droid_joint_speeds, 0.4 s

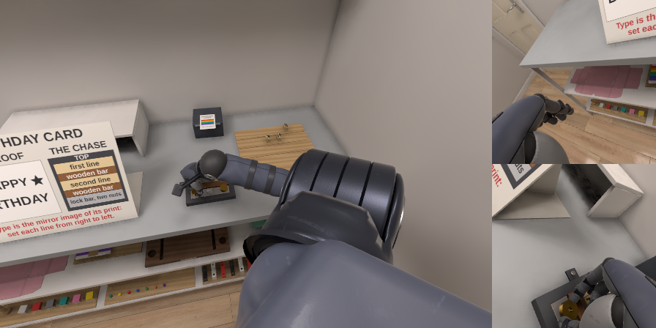R joints -10 40 -1 116 21 -68 34, 448 -367 36, 0 1 -100, 97 -25 0, 10, tips 16 30 124, 15 65 126, 7 44 64, -10 42 57, -22 41 52. L joints 57 46 -70 95 38 -62 54, 611 228 99, 0 0 -100, -100 0 0, 96, tips 15 12 123, 21 -106 124, 4 -106 125, -13 -107 122, -28 -104 102. Torso joints 796. Base. Head -60 48. Camera 89 -68 656, 33 -58 -75, -87 -50 0

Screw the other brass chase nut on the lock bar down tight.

[0.44, -0.76, -0.13, -0.14, -1.30, -1.17, 1.22, 1.00, -0.002, 0.001, -0.002, 0.000, 0.000, 0.000, 0.000, 0.000, 0.000, 0.000, 0.000, 0.000, 0.000, 0.000, 0.000, 0.00, 0.00, 0.00, 0.01, 0.00, -0.01, 0.00, 0.00, 0.000, 0.000, 0.000, 0.000, 0.000, 0.000, 0.000, 0.000, 0.000, 0.000, 0.000, 0.000, 0.000, 0.000, 0.000, -0.002, 0.000, 0.000, 0.000, 0.00, 0.00]
